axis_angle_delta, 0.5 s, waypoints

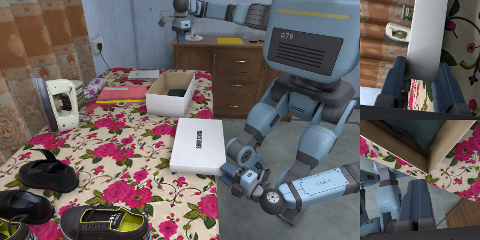R 388 -488 1072, 0 0 -100, -13 -99 0, 0. L 666 91 778, 10 -99 0, 0 0 -100, 35. Camera 1152 438 1349, -54 -66 -53, -77 63 0

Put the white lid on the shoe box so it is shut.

right position: 0.1 -0.1 0.0; gripper: 0.0
left position: 0.9 -2.1 12.2; gripper: 3.1
